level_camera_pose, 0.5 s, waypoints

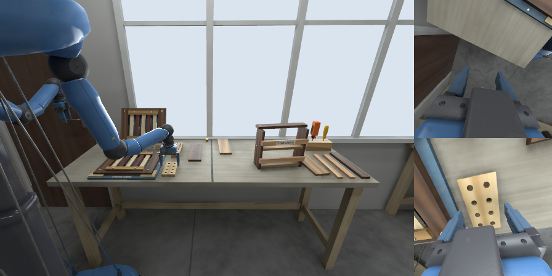R -233 600 1028, 0 100 0, 100 0 0, 94. L -924 357 1187, 0 100 6, 23 6 -97, 63. Base. Camera 648, 0 38 92, 100 0 0
R442650507500600500600500500094 L269589547500600506523506403063 B500500500

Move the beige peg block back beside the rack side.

R442658507500600500600500500094
